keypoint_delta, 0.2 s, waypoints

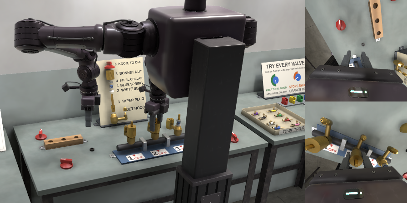R 62 791 1568, 0 100 0, 60 0 80, 36. L -206 741 1480, 0 100 0, -6 0 100, 32. Base. Camera 896, 2 40 92, 100 -6 0

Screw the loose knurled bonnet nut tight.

R501500499488499522511499476 L500500499 B500500500
